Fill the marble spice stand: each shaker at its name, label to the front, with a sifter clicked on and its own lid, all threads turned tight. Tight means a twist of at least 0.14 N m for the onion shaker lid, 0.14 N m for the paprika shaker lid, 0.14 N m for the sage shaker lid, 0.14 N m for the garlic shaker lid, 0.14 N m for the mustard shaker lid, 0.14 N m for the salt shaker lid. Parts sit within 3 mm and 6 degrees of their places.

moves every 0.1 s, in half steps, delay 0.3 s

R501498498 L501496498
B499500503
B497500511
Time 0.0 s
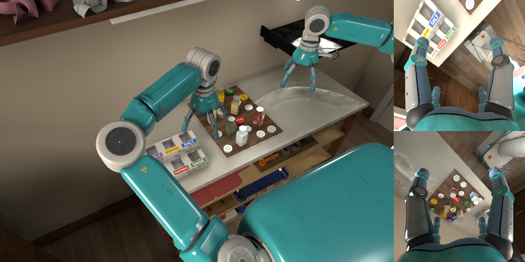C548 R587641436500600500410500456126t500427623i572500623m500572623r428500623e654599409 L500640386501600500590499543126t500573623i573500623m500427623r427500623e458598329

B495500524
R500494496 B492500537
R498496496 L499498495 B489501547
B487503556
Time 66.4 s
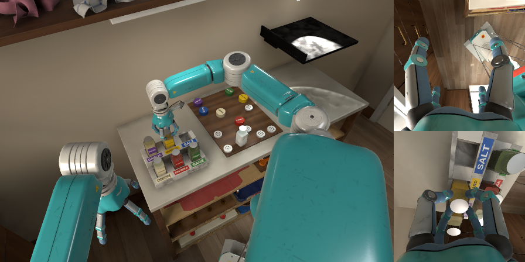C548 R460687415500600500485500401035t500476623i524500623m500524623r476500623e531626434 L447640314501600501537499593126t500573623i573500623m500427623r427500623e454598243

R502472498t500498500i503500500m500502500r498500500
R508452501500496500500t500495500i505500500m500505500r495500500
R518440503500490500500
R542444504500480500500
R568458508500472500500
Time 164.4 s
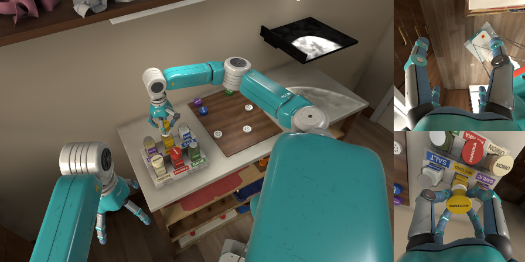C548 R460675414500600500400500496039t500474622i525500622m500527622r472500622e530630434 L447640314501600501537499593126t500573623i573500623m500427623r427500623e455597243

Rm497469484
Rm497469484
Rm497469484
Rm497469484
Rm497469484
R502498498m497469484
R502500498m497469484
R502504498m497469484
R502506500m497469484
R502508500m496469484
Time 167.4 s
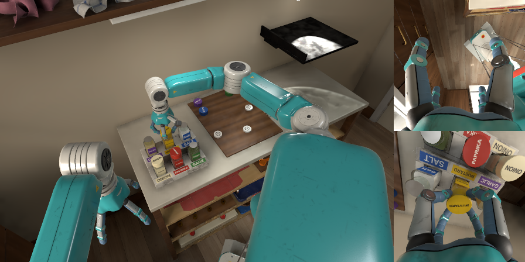C548 R461684414500600500400500496039t500474623i525500622m500527622r472500622e531635435 L447640314501600501537499593126t500573623i573500623m500427623r427500623e455597243

R500502500500574500500m496469484
R500502500502596502500m496469484
R500502500502606502500m496469484
R500502502500606500500m496469484
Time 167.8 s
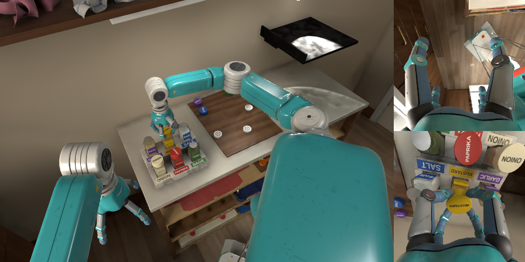C548 R460684414500600500404500528039t500474623i525500622m500527622r472500622e530635435 L447640314501600501537499593126t500573623i573500623m500427623r427500623e455597243

R500502502500606500500m496469484
R500502502502608502500m496469484
R500502502502608502500m496469485
R502502502500608500500m496469484
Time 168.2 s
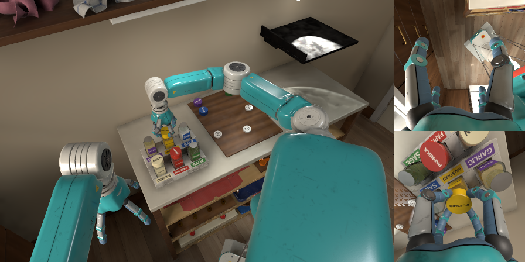C548 R460684415500600500442500582039t500474623i525500622m500527622r472500622e530635435 L447640314500600501537499593126t500573623i573500623m500427623r427500623e455597243

R502502502500608500500m496469484
R502502502502608500500m496469484
R502502502502608502500m496469484r531500483
R502502502502608502500m496469484
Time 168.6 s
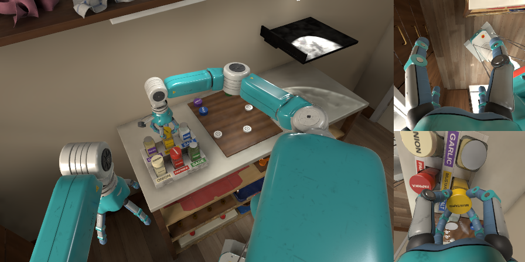C548 R460684415500600500517500599039t500474623i525500622m500527622r472500622e530636434 L447640314501600501537499593126t500573623i573500623m500427623r427500623e455597243

R502502502500608500500m496469484
R502502502500608500500m496469484
R504502501502608500500m496469484
R504502501502608500500m496469484r532500482
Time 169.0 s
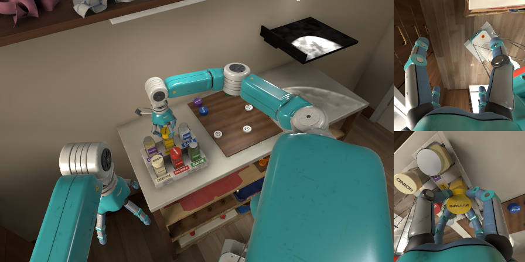C548 R460684415500600500587500550039t500474623i525500622m500527622r472500622e530637434 L447640314500600501537499593126t500573623i573500623m500427623r427500623e455597243

R504502501500608500500m496469484
R504502501500608500500m496469484
R504502501502608500500m496469484
R504502499502608500500m496469484r531500483
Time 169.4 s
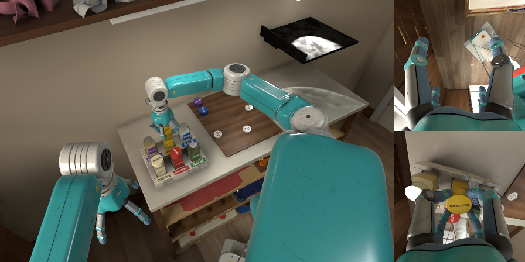C548 R460684415500600500599500483039t500474623i525500623m500527622r472500622e530637435 L447640314501600501537499593126t500573623i573500623m500427623r427500623e455597243

R502502498500608500500m496469484
R502502498500606500500m496469484
R502502498500606500500m496469484
R502502498502608500500m496469484
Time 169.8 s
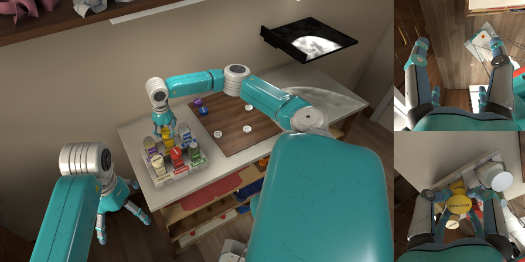C548 R461684415500600500558500418039t500474623i526500623m500527622r472500622e531638435 L447640314501600501537499593126t500573623i573500623m500427623r427500623e455597243

R503502496502608500500m496469484
R501502496500608502500m496469484
R500502498500608502500m496469484
R500502498500600500500t500517492i478500490m498476489r525500488
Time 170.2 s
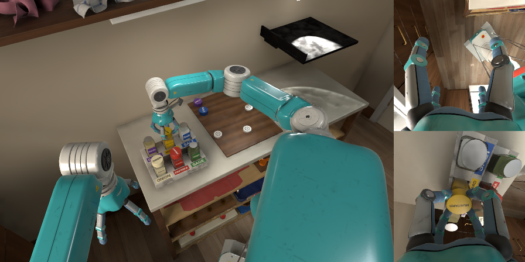C548 R461685415500600500484500401039t500474623i526500623m500527622r473500622e531639435 L447640314501600501537499593126t500573623i573500623m500427623r427500623e455597243

R500502498500564500500t500506498i492500497m499491497r509500497
Rt500499500i501500500m500501500r499500500
Rt500498500i502500500m500502500r498500500
Rt500497500i503500500m500503500r497500500
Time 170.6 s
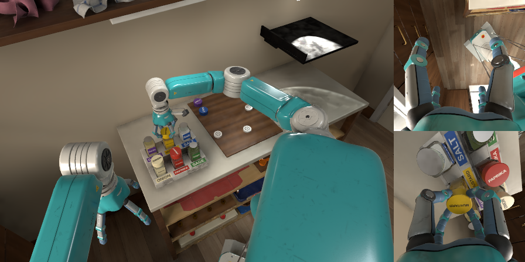C548 R461685415500600499420500439040t500474623i526500623m500527622r472500622e531640434 L447640314501600501537499593126t500573623i573500623m500427623r427500623e455597243

hold
hold
Rr501500500
R502496498500496500500t500499500i502500500
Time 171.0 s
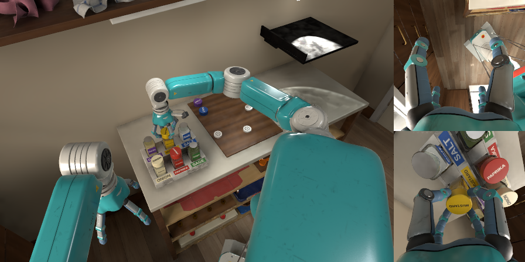C548 R461685415500600499419500441046t500470623i529500623m500530623r469500622e531640434 L447640314501600501537499593126t500573623i573500623m500427623r427500623e455598243

R500496500500468500500i502500500r500500501
R500498500500438500500t500498500i502500500m500501500
R500498500500424500500
R502496500500422500500
R502496502500422500500i501500500r499500500
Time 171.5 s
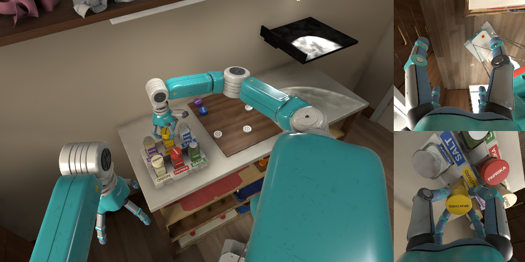C548 R461685415500600499430500429048t500469623i531500623m500531623r469500623e530640434 L447640314501600501537499593126t500573623i573500623m500427623r427500623e455597243

R502496500500428500500
R500496500500454500500
hold
hold
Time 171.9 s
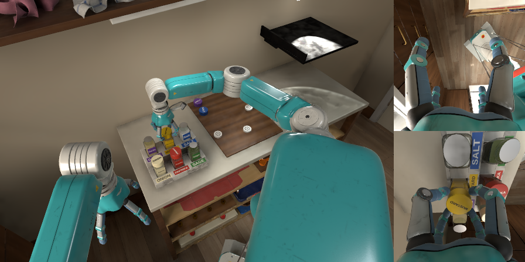C548 R461685415500600500473500404050t500468623i532500623m500532623r468500623e531639435 L447640314501600501537499593126t500573623i573500623m500427623r427500623e455597243

Rt500504500i496500500m500497500r504500500
Rm500496500r505500500
Rt500504500i496500500
Rt500504500i501500500m500496500r505500500
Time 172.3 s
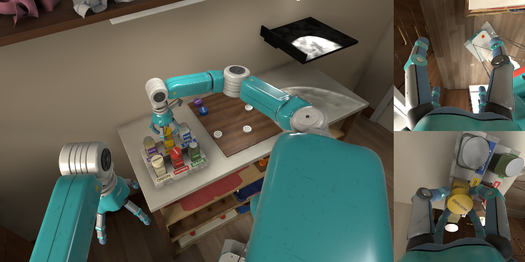C548 R460685415500600500493500400050t500468623i532500623m500532623r468500623e530639435 L447640314501600501537499593126t500573623i573500623m500427623r427500623e455597243

Rt500499500i501500500m500501500r505500500
Rt500501500i499500500m500499500r501500500
Rt500509497i485500496m500487496r512500496
Rt500518493i474500489m500475489r524500488
Rt500523489i467500483m500468484r532500482
R502498498500510500500r530500483
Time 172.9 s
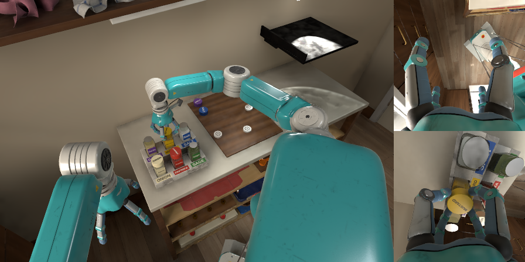C548 R460685415500600500493500400043t500472623i530500623m500529623r473500623e530639434 L447640314501600501537499593126t500573623i573500623m500427623r427500623e455597243

R502498498500520500500m500470484
R502496498500530500500t500520490
R502498500500538500500r529500484
R502498500500542500500
R502496498500542500500
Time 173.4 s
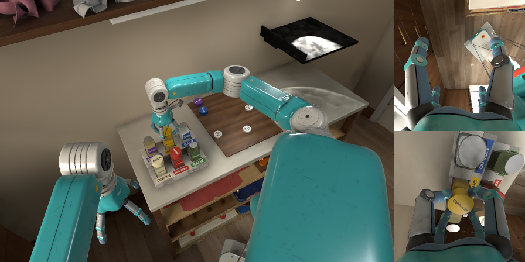C548 R460685415500600500486500401039t500474622i529500623m500527622r475500622e530639434 L447640314501600501537499593126t500573623i573500623m500427623r427500623e455597243

R502496498502542500500
R502498498502542502500
R502498498500544502500
R500496498500542500500
